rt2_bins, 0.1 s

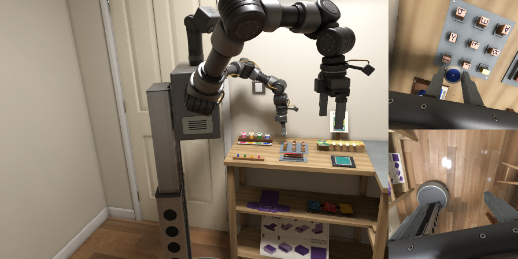R 440 -456 1334, 0 0 -100, 0 -100 0, 110. L 535 519 944, 11 -1 -99, -19 -98 -1, 32. Base. Camera 117 -1307 1611, -7 94 -32, 100 5 -8

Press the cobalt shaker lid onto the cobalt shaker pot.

0 128 128 128 128 128 128 0 114 140 130 128 127 125 213 128 128 128
